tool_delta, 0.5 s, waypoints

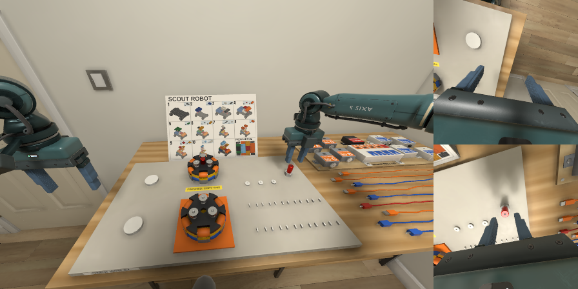R 286 328 423, 0 100 0, 100 0 8, 36. L -347 269 243, 0 100 0, -100 0 -8, 90. Base. Head -4 32. Camera 427, 0 53 85, 100 0 0

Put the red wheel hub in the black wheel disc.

R502499528500500500500 L500500500 B500500500 E501501
